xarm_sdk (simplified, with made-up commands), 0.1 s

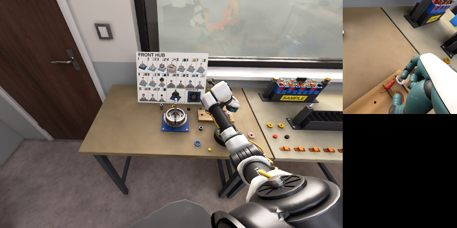R 460 -579 52, 10 0 -99, -5 -100 0, 18, tips 17 24 107, 17 69 108, 6 44 74, -10 40 66, -21 39 60. Base. Head -27 46. Camera 68 -42 653, 61 -31 -73, -45 -89 0
arm.set_servo_cartesian([460.1, -579.2, 51.9, -179.8, -5.8, -3.0])
arm.set_gripper_position(157)
arm.move_thumb(16.9, 23.8, 106.5)
arm.move_index(17.2, 69.5, 107.7)
arm.move_middle(6.4, 43.5, 74.5)
arm.move_ring(-9.8, 40.0, 65.9)
arm.move_little(-21.3, 39.0, 60.1)
base.move(0.0, 0.0, 0.0)
head.move(-27.0, 46.1)

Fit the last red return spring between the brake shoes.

arm.set_servo_cartesian([461.2, -578.6, 52.3, -180.0, -5.7, -16.2])
arm.set_gripper_position(156)
arm.move_thumb(16.9, 23.6, 106.6)
arm.move_index(17.2, 69.6, 107.7)
arm.move_middle(6.4, 43.5, 74.6)
arm.move_ring(-10.3, 40.2, 66.1)
arm.move_little(-21.0, 39.1, 60.2)
base.move(0.0, -0.1, 0.0)
